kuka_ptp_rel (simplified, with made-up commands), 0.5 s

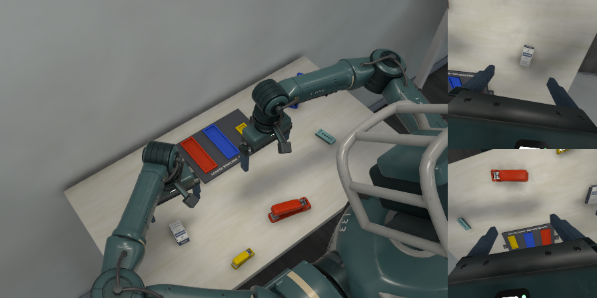R joints 97 15 -83 95 -82 98 -99, 417 1 170, 0 0 -100, 0 100 0, 110. L joints 107 54 -104 104 -79 86 -138, 452 247 123, -1 -3 -100, 12 99 -3, 110. Torso joints 256. Base. Camera -68 467 1124, 47 -34 -81, -59 -81 -1

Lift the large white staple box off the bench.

L: PTP_REL {A1 0.24, A2 -0.42, A3 -0.36, A4 -0.16, A5 -1.36, A6 1.03, A7 -0.69}
L: GRIP(74.0)
